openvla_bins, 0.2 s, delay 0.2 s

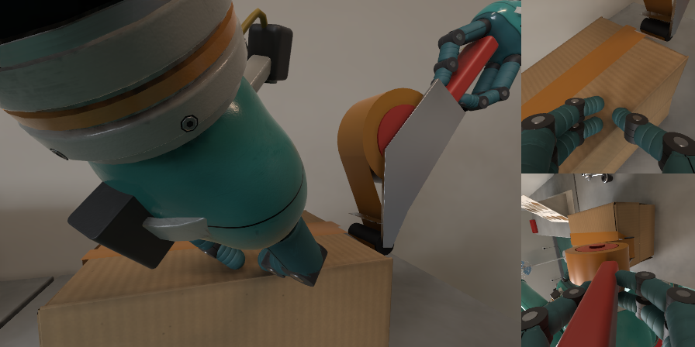R 243 -106 324, -71 69 -14, 67 72 19, 15, tips 0 -18 146, 12 14 145, -12 15 145. L -5 58 193, 18 56 81, 86 31 -41, 8, tips 0 13 145, 12 -12 147, -12 -12 147. Base. Camera 289, 0 -100 -9

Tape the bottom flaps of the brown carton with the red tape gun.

130 139 129 121 126 151 1 128 128 128 128 128 128 128 128 128 128 128 128 128 128 128 23 128 128 128 128 128 128 128 128 128 128 128 128
